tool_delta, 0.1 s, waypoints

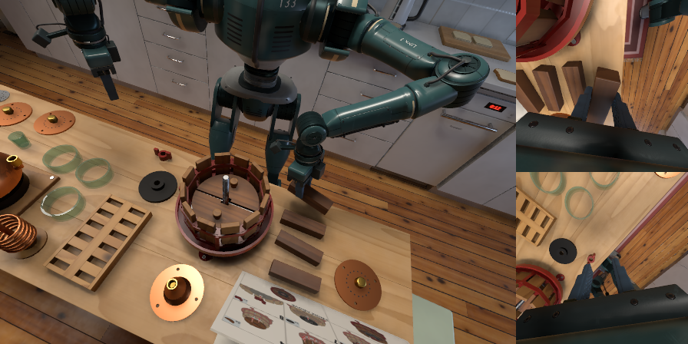R -337 409 539, -3 100 0, -54 -1 84, 34. L 192 561 370, 16 98 -13, 60 1 80, 33. Base. Camera 653, 9 80 60, 99 -11 0

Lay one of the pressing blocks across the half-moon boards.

R500499500501499499500 L511464410511500554467 B500500500
